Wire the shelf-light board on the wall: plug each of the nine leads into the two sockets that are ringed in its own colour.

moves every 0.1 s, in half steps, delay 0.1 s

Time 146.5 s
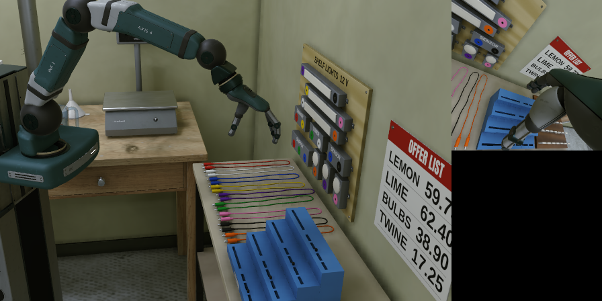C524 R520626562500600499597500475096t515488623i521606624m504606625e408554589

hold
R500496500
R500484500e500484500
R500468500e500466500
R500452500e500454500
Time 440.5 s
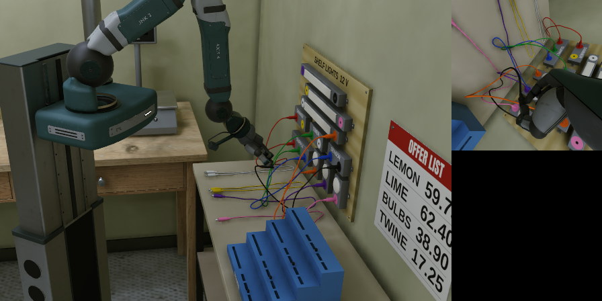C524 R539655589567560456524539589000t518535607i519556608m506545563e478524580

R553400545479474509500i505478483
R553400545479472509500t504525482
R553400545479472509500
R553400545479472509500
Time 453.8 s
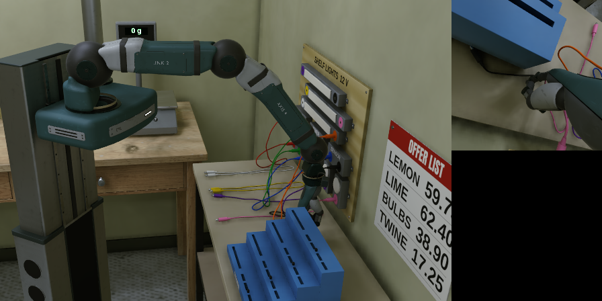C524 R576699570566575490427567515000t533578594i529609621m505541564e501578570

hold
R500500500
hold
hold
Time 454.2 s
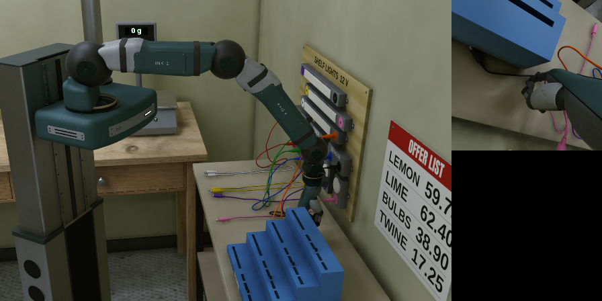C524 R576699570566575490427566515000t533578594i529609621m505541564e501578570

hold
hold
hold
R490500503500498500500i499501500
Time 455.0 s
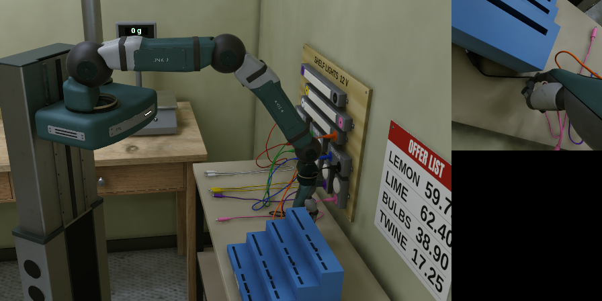C524 R571699571567574491427567513000t533578594i528609622m505541564e501573571

R465500501501498498500
R463500500500498496500i501503499
R462500498500500494500
R461500495500500494500
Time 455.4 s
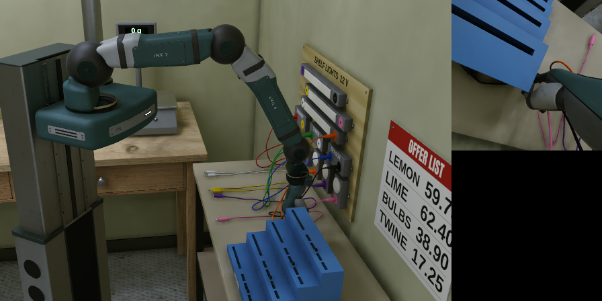C524 R564699571569572492429569512000t533578594i528608623m505541564e500567571

R459500494500500496500
R459500494500500496500
R459500494500500496500i501504498
R457500494500502494500
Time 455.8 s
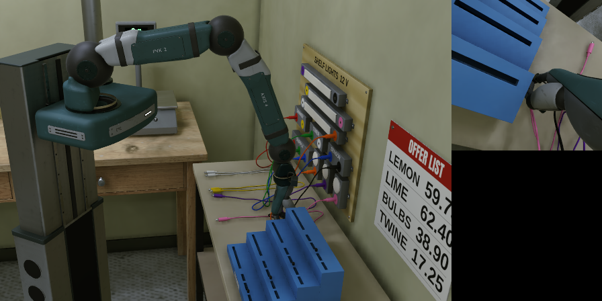C524 R556698570572569493432572512000t533578594i528608623m505541564e499562571

R457500494i501505498
R458500492500500496500i501505497
R460500492500500496500i501505497
R464500494i501505497
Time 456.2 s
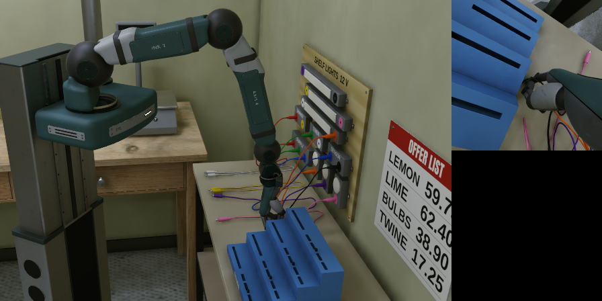C524 R547698569574567492434574513000t533578594i529609621m505541564e498558570

R472500495501502496500
R484500496i501503499
hold
hold
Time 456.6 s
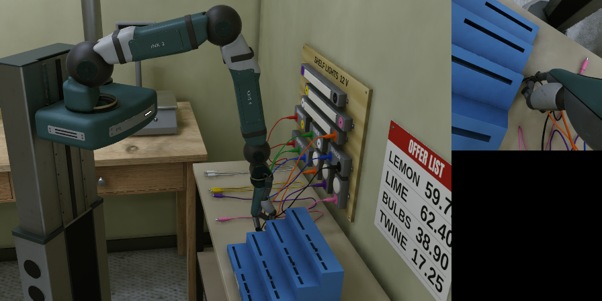C524 R543698568575566492436575514000t533578594i529610621m505541564e498557570

hold
R483502500501502498500
R468502500501504498500
R455500499501506496500i501503499
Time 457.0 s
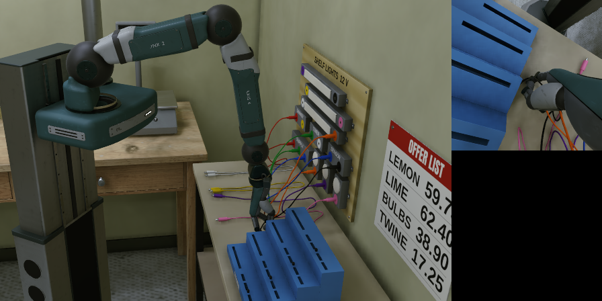C524 R540698568575565491436575515000t533578594i529609621m505541564e498556570

R454500501501506496500i501503499
R454500503503508497500
R455500505503510497500i500503499
R453500509503510497500i500504499
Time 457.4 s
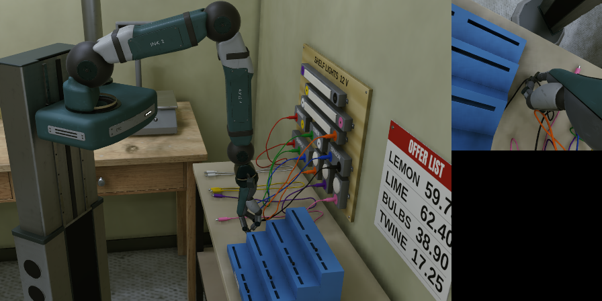C524 R531698569576563488439577520000t533578594i529608622m505541564e497554571

R452500513505512498500
R450500517506512496500i500505498
R449500518506512496500i500506498
R451498519506512496500i501507497
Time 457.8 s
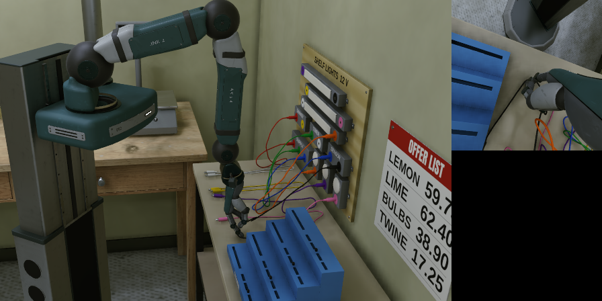C524 R522697571577561484444578528000t533578594i528607622m505541564e496554575

R453498520508514497500i501508497
R453500520507514499500
R451500519507512499500i502510496
R449500518506512500500i502513495
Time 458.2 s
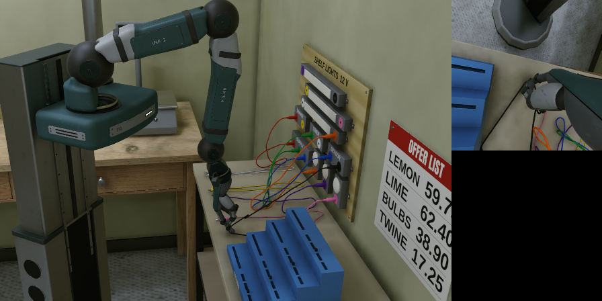C524 R515697574578559480450578537000t533578594i527602624m505541564e496555578

R447500520508514501500i503516494
R451500519507512503500i503517493
R454500518507510505500i504520492
R464500516504506506500i504522491
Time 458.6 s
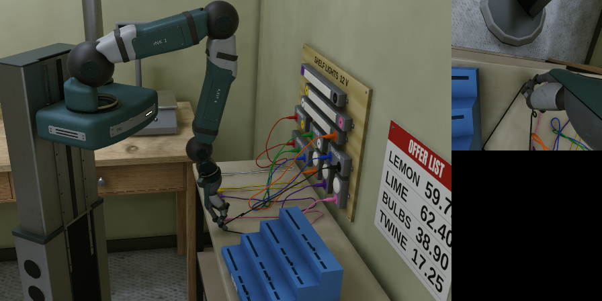C524 R508697576578558477455578545000t533578594i527600625m505541564e496556582

Ri505523490
Ri505524489
R483498510i505525488
Ri505524488
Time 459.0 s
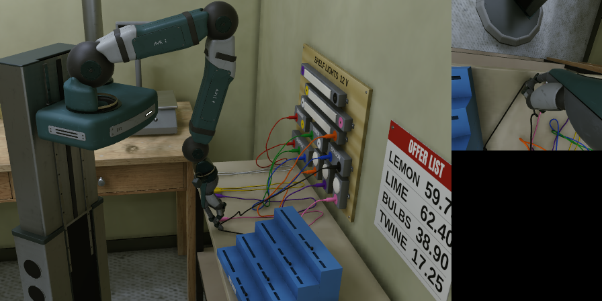C524 R507697576578558477456577546000t533578594i528606623m505541564e496556582

Ri505521489
hold
Ri505519489
Ri505521488
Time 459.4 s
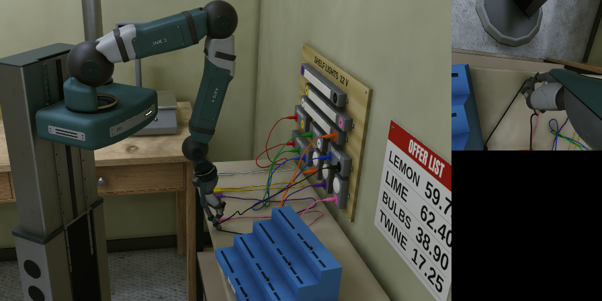C524 R507697577577559477455577546000t533578594i529609622m505541564e495556583

hold
R496502505500498506500i504520488
R507502503497496507500i504520488
R522504500496496509500
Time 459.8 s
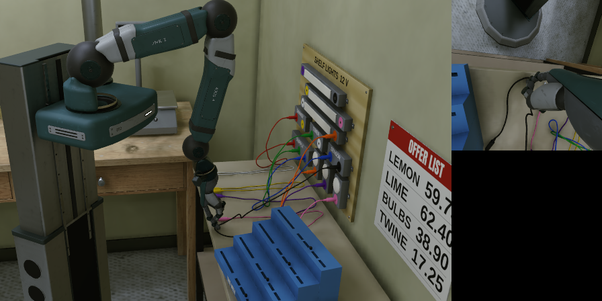C524 R507696577576560477453576544000t533578594i530614619m505541564e495555583

R532506496494496509500i503514492
R535506493496496505500i502511494
R536506491497496501500i500508496
R529508488498496499500
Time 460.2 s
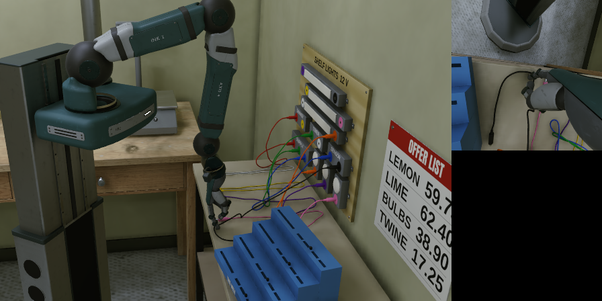C524 R511696577573565477447574541000t533578594i534623613m505541564e494552582

Ri498502500
R515510489i497499502
Ri496497503
Ri495495503
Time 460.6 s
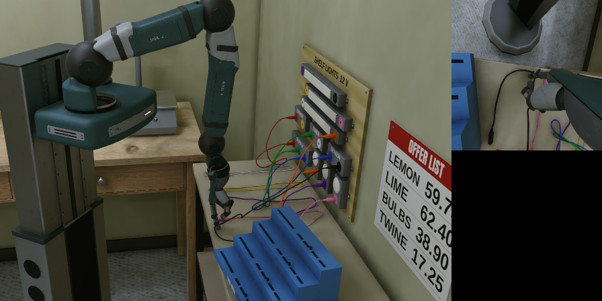C524 R512696577571566477445573540000t533578594i534624614m505541564e494552582

R516506487i494494504
R514494486i494493504
R510476487i496493503
R509462489500498494500i499493503
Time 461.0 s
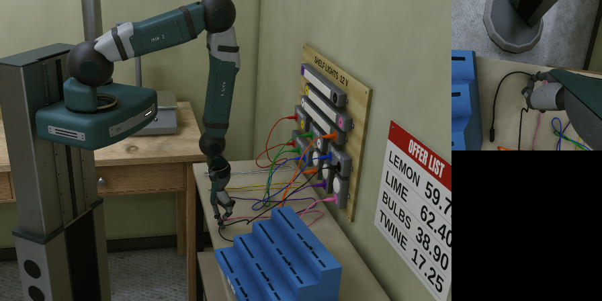C524 R514694576573565477446574540000t533578594i527617618m505541564e494550580

R516458487498496495500i501494503
R537470483494490498500i502495502
R554484479494486500500i501497501
R561494477492484499500
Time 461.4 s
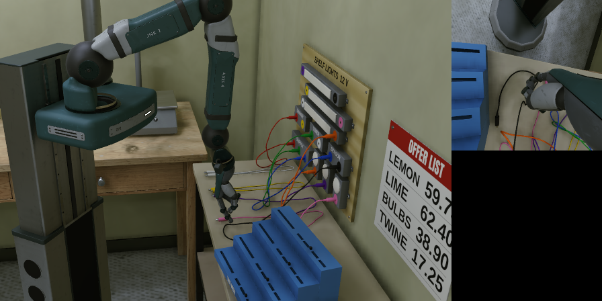C524 R520688574575563480445576534000t533578594i529610621m505541564e492544576

R562496475493484497500
R558500478492484499500
R556504479493484501500
R548512483495488502500
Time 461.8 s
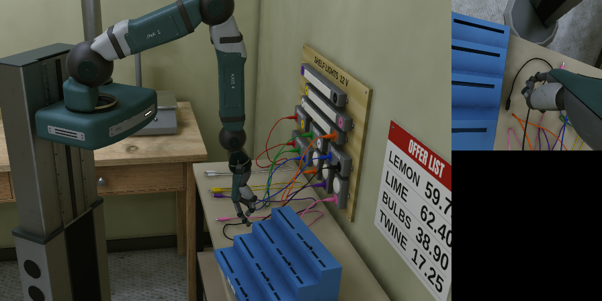C524 R532688570578562486442578524000t533578594i529610621m505541564e494546572

R540518486497490503500
R532520489497492503500
R525518493497494503500
R515512495
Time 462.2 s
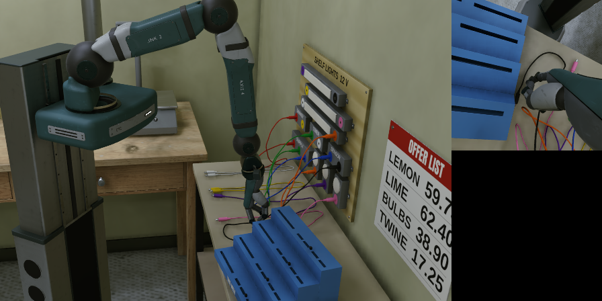C524 R540692567577563489439577518000t533578594i529610621m505541564e496551570

hold
R500500500500500500500
hold
hold
R499504497499500502500
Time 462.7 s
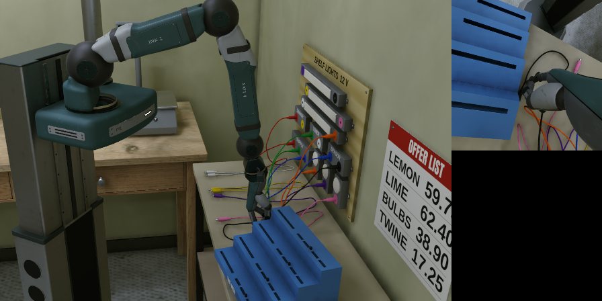C524 R540692567577563489439577518000t533578594i529610621m505541564e496551570

R500508496500498506500
R498510495499498508500
R497510497
R494510498
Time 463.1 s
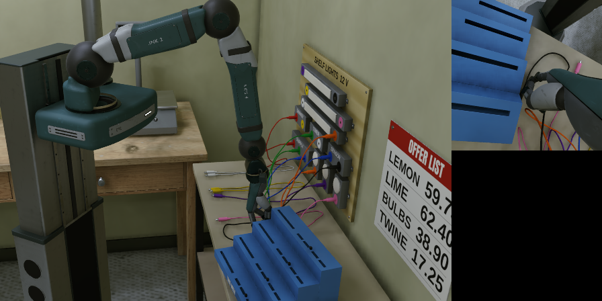C524 R540694567574566490436575516000t533578594i529610621m505541564e497553569

R494510498500502500500
R496510499
R500508500
R500506500
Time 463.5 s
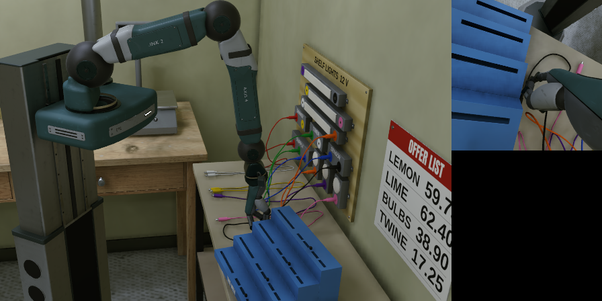C524 R539696566574566489436575517000t533578594i529610621m505541564e497554569

R500504500
R500504500
R500504500
R500506500
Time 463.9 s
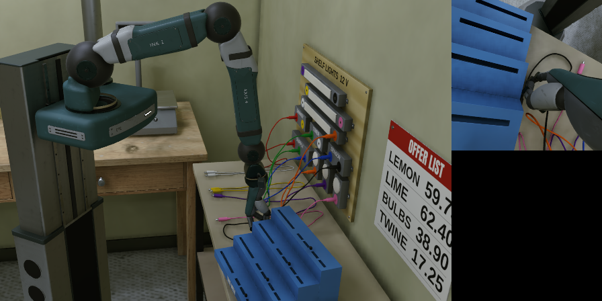C524 R539697566574566489436575517000t533578594i529610621m505541564e497555569

hold
R500500500
hold
hold
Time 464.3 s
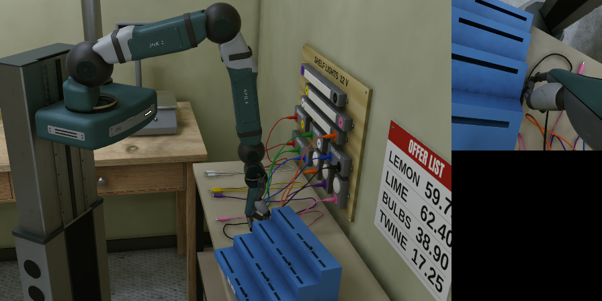C524 R539697566574566489436575517000t533578594i529609621m505541564e497555569

hold
Ri500502500
hold
hold
R488502497501502498500i501502499
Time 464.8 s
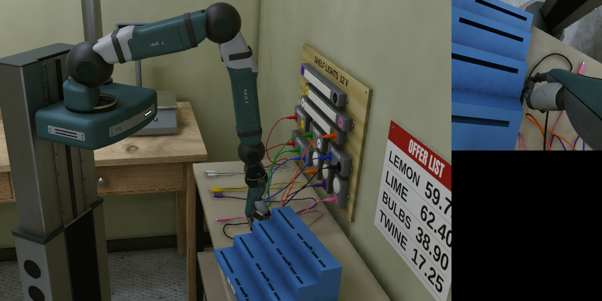C524 R539697566574566489436575517000t533578594i529609622m505541564e498555569

R474502496501504498500
R463502496501504498500
R462500498501506496500i501504498
R461500500501508496500i501505498
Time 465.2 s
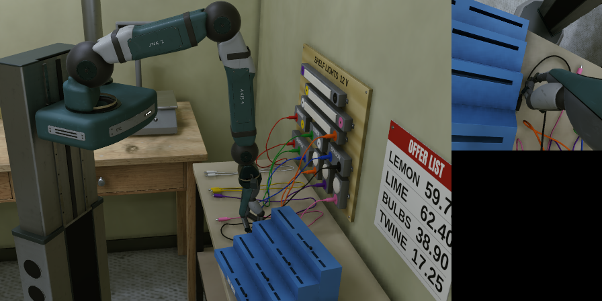C524 R533697566575565487438576520000t533578594i529608622m505541564e497554569

R461500501503508497500
R461500506503508497500
R459500510503510497500i500506498
R459500511503510497500
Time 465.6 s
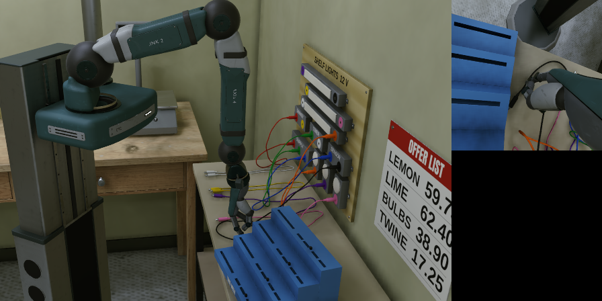C524 R525697566575564484441577525000t533578594i529608622m505541564e497553570

R460500514503510497500
R461502517503508497500i500506497
R463502517503508497500
R462500519505506498500i500507497
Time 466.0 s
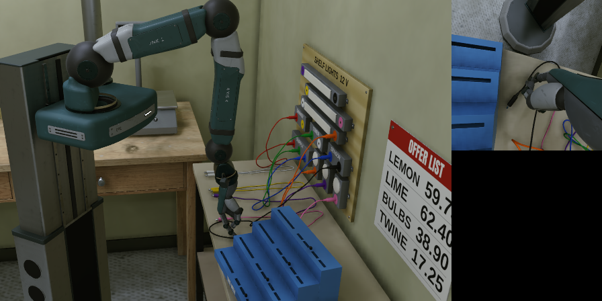C524 R517697569576563481444577531000t533578594i529608622m505541564e496553573

R465500523505506498500
R466500525506504496500i500507497
R466502525504504495500
R469502522503502497500
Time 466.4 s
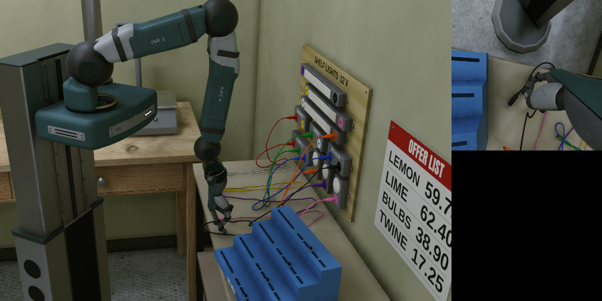C524 R511697573577561481447577535000t533578594i529609621m505541564e496554578

R475502520503502497500
R486500514503502499500
R493500506i501507498
R499490504
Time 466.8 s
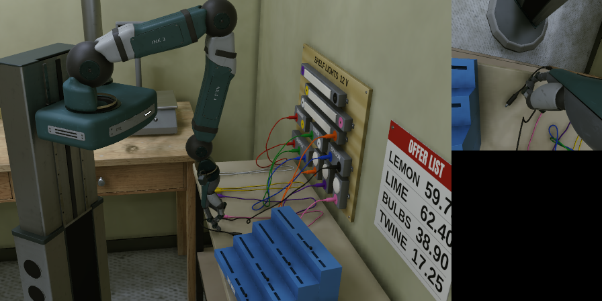C524 R507697575577561481448577537000t533578594i528610621m505541564e495554581

R499478502
R500464500
R500458500i500497501
R500472500i500495502
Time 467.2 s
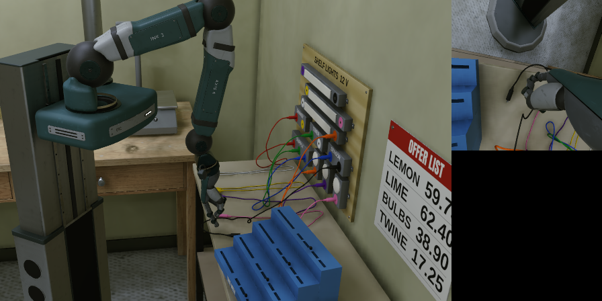C524 R507690576577561481448577537000t533578594i529615619m505541564e493547581

R500490500
Ri500497501
hold
hold
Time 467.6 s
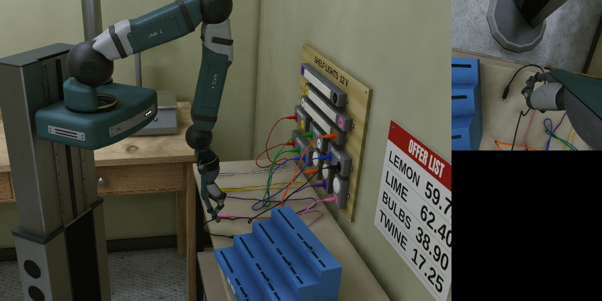C524 R507689576577561481448577537000t533578594i529610621m505541564e492546581

hold
R501500498
hold
R501500498
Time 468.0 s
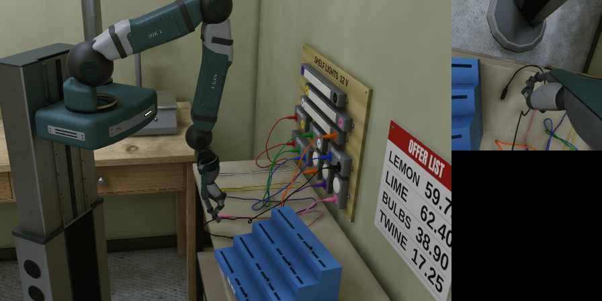C524 R507689576577561481448577537000t533578594i529610621m505541564e492546580

hold
hold
hold
hold
